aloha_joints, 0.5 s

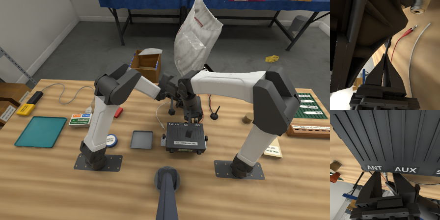R joints 48 11 108 66 109 48, 253 -121 54, 19 -29 -94, 0 96 -29, 28. L joints 38 39 107 -24 33 67, 330 -124 54, -16 -94 -29, -3 29 -96, 4. Camera -88 4 634, 57 3 -82, 5 -100 0
[0.668, 0.683, 1.872, -0.425, 0.568, 1.165, 0.06, 0.846, 0.198, 1.886, 1.152, 1.910, 0.836, 0.37]

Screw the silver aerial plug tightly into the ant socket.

[0.668, 0.683, 1.872, -0.425, 0.568, 1.165, 0.02, 0.522, -0.132, 2.239, 0.763, 1.374, 0.575, 0.37]
